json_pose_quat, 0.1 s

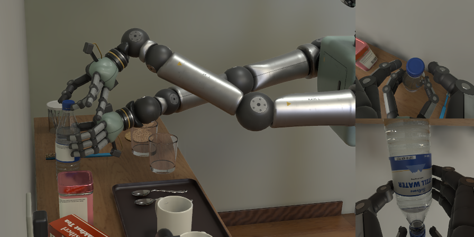R 891 203 112, 86 47 -19, -48 88 0, 52, tips 0 -38 144, 23 32 146, 0 32 146, -23 31 146. L 887 199 216, 71 44 -55, 53 -85 0, 43, tips 0 32 145, 23 -102 130, 0 -29 147, -23 -102 129. Camera 772 1621 700, -10 -93 -35, -99 10 3
{"right": {"position": [0.891, 0.203, 0.112], "rotation": [0.617, -0.188, 0.748, 0.158], "gripper": 0.052, "thumb": [0.000, -0.038, 0.144], "index": [0.023, 0.032, 0.146], "middle": [0.000, 0.032, 0.146], "ring": [-0.023, 0.031, 0.146]}, "left": {"position": [0.887, 0.199, 0.216], "rotation": [0.132, -0.846, -0.240, -0.456], "gripper": 0.043, "thumb": [0.000, 0.032, 0.145], "index": [0.023, -0.102, 0.130], "middle": [0.000, -0.029, 0.147], "ring": [-0.023, -0.102, 0.129]}}

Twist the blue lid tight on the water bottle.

{"right": {"rotation": [0.618, -0.187, 0.747, 0.158], "gripper": 0.037, "thumb": [0.000, -0.018, 0.140], "index": [0.023, 0.020, 0.143], "middle": [0.000, 0.021, 0.145], "ring": [-0.023, 0.020, 0.144]}, "left": {"position": [0.887, 0.198, 0.216], "rotation": [0.132, -0.847, -0.238, -0.456], "index": [0.023, -0.102, 0.129], "middle": [0.000, -0.029, 0.146], "ring": [-0.023, -0.103, 0.130]}}
